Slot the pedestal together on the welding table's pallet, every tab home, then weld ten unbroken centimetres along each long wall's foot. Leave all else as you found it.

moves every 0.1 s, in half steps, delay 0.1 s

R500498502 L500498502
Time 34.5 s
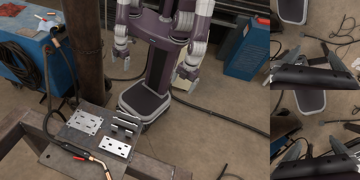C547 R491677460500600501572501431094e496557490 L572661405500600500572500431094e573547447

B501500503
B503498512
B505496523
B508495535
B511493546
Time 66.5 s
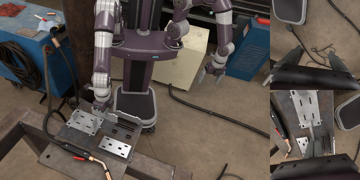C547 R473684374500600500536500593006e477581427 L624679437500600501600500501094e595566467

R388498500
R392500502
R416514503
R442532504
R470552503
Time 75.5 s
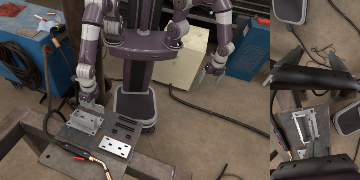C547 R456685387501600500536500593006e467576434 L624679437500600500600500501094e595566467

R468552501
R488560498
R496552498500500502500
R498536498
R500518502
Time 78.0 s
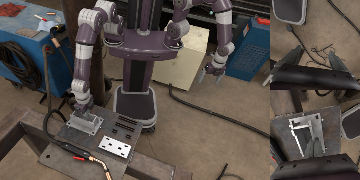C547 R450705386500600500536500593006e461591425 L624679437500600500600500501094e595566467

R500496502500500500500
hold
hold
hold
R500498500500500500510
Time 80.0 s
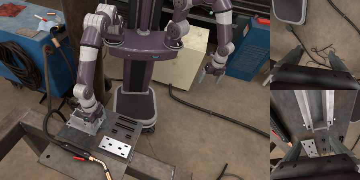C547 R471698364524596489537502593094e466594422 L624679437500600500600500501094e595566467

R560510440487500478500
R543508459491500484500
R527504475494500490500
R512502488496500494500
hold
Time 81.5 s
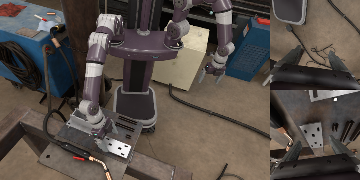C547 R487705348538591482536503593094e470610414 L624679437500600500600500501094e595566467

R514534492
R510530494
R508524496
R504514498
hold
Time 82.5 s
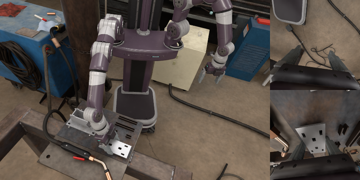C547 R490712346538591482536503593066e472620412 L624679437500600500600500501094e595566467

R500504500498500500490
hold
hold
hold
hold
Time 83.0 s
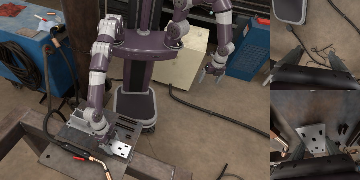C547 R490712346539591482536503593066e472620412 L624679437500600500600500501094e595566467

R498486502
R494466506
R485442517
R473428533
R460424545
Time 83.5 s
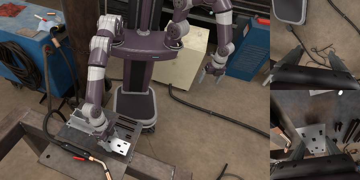C547 R488706348538591481537504593066e471613414 L624679436500600501600500501094e595566468

R450428554
R436446560
R424468563504498500500
R414488565
R408498563
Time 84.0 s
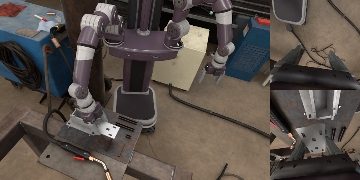C547 R472693362538591482536503593066e463595422 L624679437500600501600500501094e595566468

R406502565
R408502563
R414502559
R424502555
R443500540
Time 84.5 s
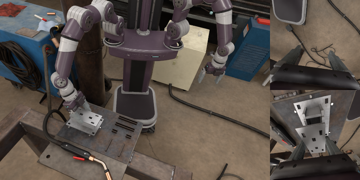C547 R449694378539591482536503593066e449591430 L624679437500600500600500501094e595566467

R463498527
R480498515
hold
hold
hold
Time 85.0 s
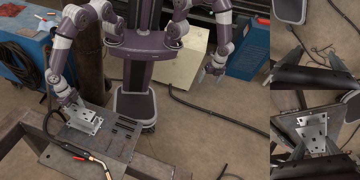C547 R442695383538591483536503593066e444591433 L624679437500600501600500501094e595566467

hold
hold
hold
R514498498498500500500
R528502493
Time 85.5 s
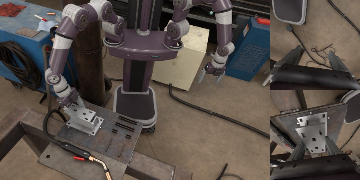C547 R442695382538591482536503593066e444591433 L624679437500600501600500501094e595566467

R526502493
R518502495498500498500
R508502500
R502504502
R500504502500500500500
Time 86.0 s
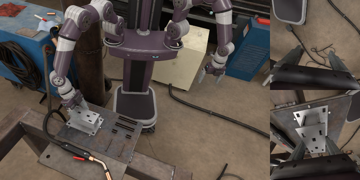C547 R447697381539590481536504593066e446592432 L624679437500600501600500501094e595566467

R500504502
R500504502
R500504502
R500506500
R500506500
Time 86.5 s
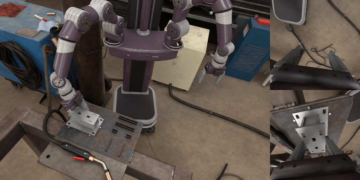C547 R447699381539590481536504593066e446594431 L624679437500600500600500501094e595566467

hold
hold
R500496500
hold
hold
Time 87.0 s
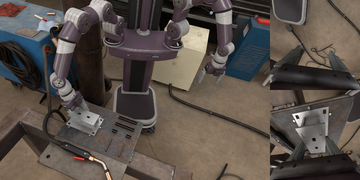C547 R447699381539590482536503593066e446594431 L624679437500600501600500501094e595566467

R500496502
R500498502500500500519
hold
hold
hold
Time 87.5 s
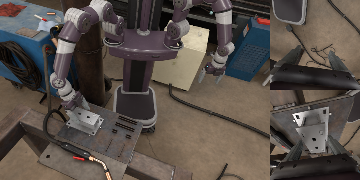C547 R447699381539590482536503593085e446594431 L624679437500600500600500501094e595566467

hold
R500488502498500504500
R500472500494502508500
R496456494492502512500
R492446486491502516500
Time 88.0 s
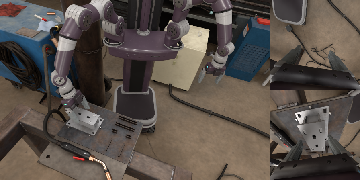C547 R447696380535591479537507593085e447591432 L624679437500600501600500501094e595566467

R478456457487502522500
R463478423485502525465
R457502403487502522500
R457518401489504518500
R461530411492502512500
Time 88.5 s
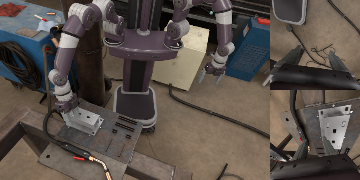C547 R439690364517594469535524590050e451589431 L624679437500600500600500501094e595566467

R465536423
R474534441
R483526461
R491514480
R496504492
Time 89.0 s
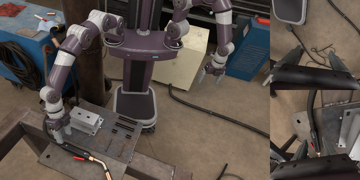C547 R432698347513594467535527590050e448607421 L624679437500600500600500501094e595566468

hold
hold
hold
hold
hold
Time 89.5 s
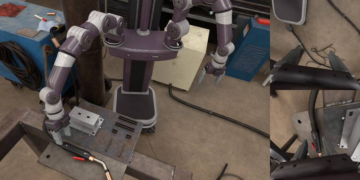C547 R432698347513593467535527590050e448609421 L624679437500600501600500501094e595566467

R510508496502502502500
R520520487504504502500
R525530483504504504500
R523534483504502504500
R516536485504502502500
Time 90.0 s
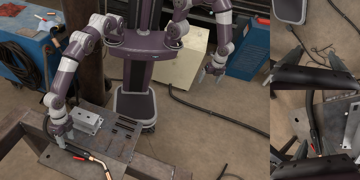C547 R436703344510595469536525590050e450613418 L624679437500600501600500501094e595566467

R510538488
R504532490
R504526492498500500500
R502514496
hold
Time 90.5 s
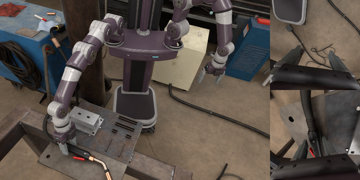C547 R438712341510595471537524590050e452624416 L624679437500600500600500501094e595566468

hold
R500498502500500500460
R500498502500500500460
R500498500498500500460
R500496500498500500490
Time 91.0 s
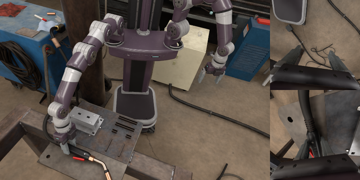C547 R438712341510595471537524590039e452625416 L624679437500600500600500501094e595566467

R500496500498500500490
R500496500500500500490
hold
hold
hold
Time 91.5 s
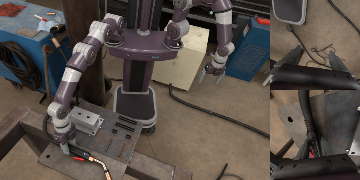C547 R437712341510595471537524590039e452625416 L624679437500600501600500501094e595566467

hold
R484496507
R466496513498498500500
R451496522
R443496526
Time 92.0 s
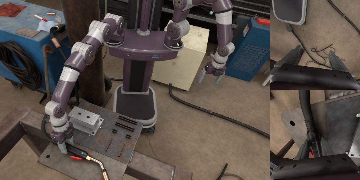C547 R433712342511595470537524590039e450625416 L624679437500600501600500501094e595566468

R437496526500496502500
R437496526
R437496526498496502500
R439496526498496502500
R451494520500496502500
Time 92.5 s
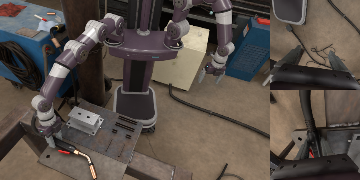C547 R417712349511595470536524590039e441626420 L624679437500600501600500501094e595566468

R465496515
R480496509
hold
hold
hold
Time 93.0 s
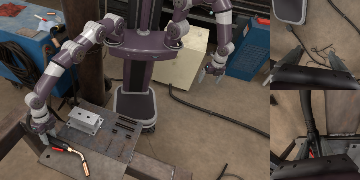C547 R411712351512595470536524590039e437628422 L624679437500600501600500501094e595566467

R500498502500496502511
hold
hold
R502498502
R498498502498502504500
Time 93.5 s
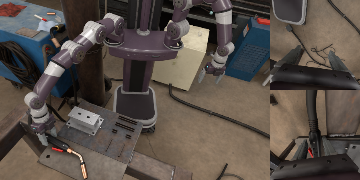C547 R411712351511595471534524591050e437629422 L624679437500600500600500501094e595566467

R490500506498506508500
R482504511498510514500
R472504515497512520500
R472508511497512520500
R480518505496510514500
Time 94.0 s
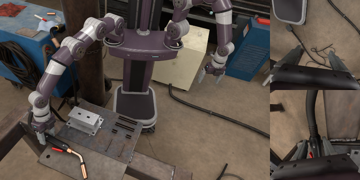C547 R406713353498595468538530588050e438624423 L624679437500600501600500501094e595566467

R490530496
R496538490
R496538488500500502500
R498534490
R500522492
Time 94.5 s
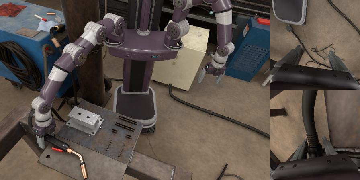C547 R404722351493594468539532586050e438632422 L624679437500600500600500501094e595566467

R500510496
hold
hold
R502498502500500500460
R502498502500500500460
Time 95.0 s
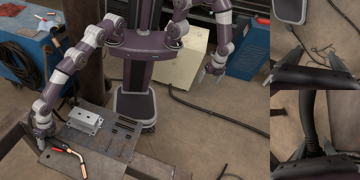C547 R404724350493594467539533586048e439638422 L624679437500600500600500501094e595566467

R500496502500500500490
R500496502500500500490
R500496502500500500490
hold
hold
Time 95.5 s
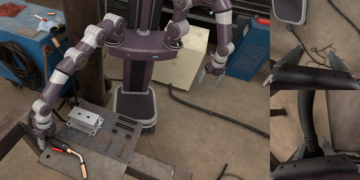C547 R404724350493594468539532586045e439638422 L624679437500600501600500501094e595566467

hold
hold
hold
hold
hold
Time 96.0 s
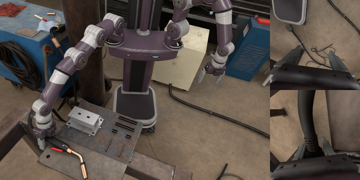C547 R404724350493594468539532586045e439638422 L624679437500600501600500501094e595566467

R500494500
hold
hold
hold
R502492502 L498498500
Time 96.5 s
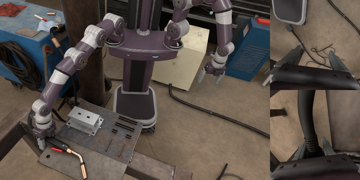C547 R404724350493594468540532586045e439638422 L624679437500600501600500501094e595566467

R502478506 L486494494496504500500
R502460514 L471488485494510502500
R503442518 L451478474490516502500
R503428522 L433472466486522504500
R507420524500498502490 L421466459482526505500
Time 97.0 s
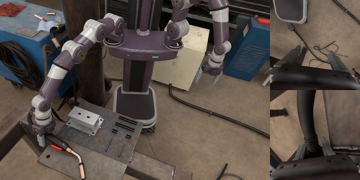C547 R404717353493594467540533586042e438628422 L615676432500600495600500492094e591564469

R513420524498494500490 L412464455482526505500
R529422523494490500490 L410464453480528507500
R547424524490484500490 L410464453480528507500
R567422528484478501500 L412462453480528507500
R579420531482474501500 L410460453480528507500
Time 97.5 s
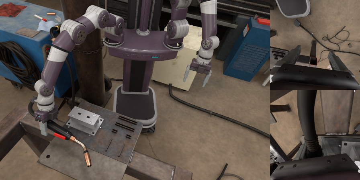C547 R412700358496592460534539586041e441605427 L592667419494598481595500469094e580560475

R583422533480474501500 L408460453480528507500
R583424531480474499500 L408460453480528507500
R579428529482474499500 L408462451482530507500
R569434526484476501500 L410462451482530507500
R553448520486482500500 L416464457482526507500
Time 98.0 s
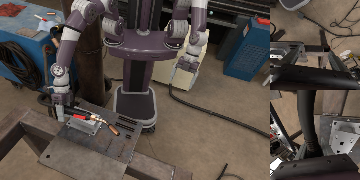C547 R432683366507583444517554582041e452588442 L568657406484594468584496446094e574558478

R536462513490488500500 L425466463484522507500
R518476507 L443474474488518506500
R506484502 L463482481490512504500
R502488500500496504500 L484490491494506504500
hold
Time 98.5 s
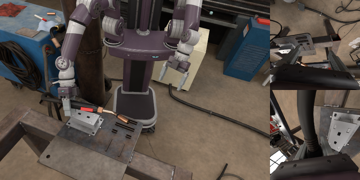C547 R438678368511579440513559580041e456585449 L553651398476589462575492434094e572558477

Re506520512
Re506520512 L502498504
Re506520512
Re506520512
R502492504
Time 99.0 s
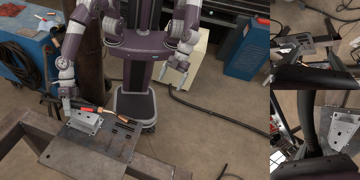C547 R438677368511579440512559580041e456585449 L552651398475589461575492434094e572558477

Re508520512 L502498504
Re508520512
R502492502
Re506520512
Re506520512
